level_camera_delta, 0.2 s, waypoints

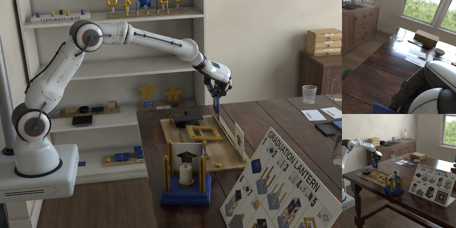R 173 635 1844, -1 94 34, 99 -4 14, 0, tips 21 56 176, 34 77 178, 8 77 178, -14 58 81, -31 59 73. Base. Camera 778, -1 37 93, 100 4 0

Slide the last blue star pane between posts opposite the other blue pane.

R496497491500500500500t501508497i499496499m500496498r499502498l500500499
